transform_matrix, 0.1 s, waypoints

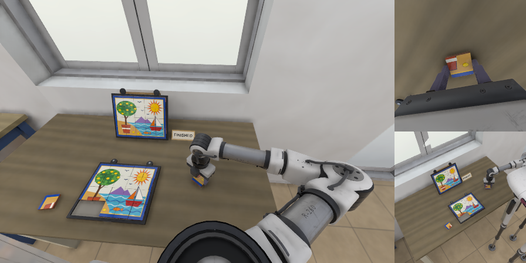R 565 92 20, 1 0 -100, -43 -90 -1, 54. Base. Camera 248 21 634, 68 18 -71, 26 -97 0
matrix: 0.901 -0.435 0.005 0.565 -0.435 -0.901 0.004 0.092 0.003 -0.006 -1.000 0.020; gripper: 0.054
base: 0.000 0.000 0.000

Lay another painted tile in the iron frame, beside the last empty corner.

matrix: 0.902 -0.431 0.007 0.565 -0.431 -0.902 0.005 0.093 0.004 -0.007 -1.000 0.037; gripper: 0.045
